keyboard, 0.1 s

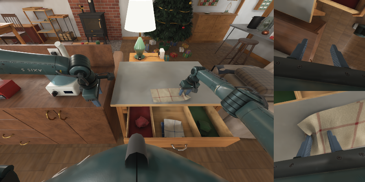R 348 544 516, -6 99 9, -100 -5 -8, 41. L -188 378 328, -2 98 21, 10 21 -97, 62. Base. Head 0 45. Camera 1320, 0 71 71, 100 0 0

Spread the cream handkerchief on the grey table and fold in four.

R> r5 l1
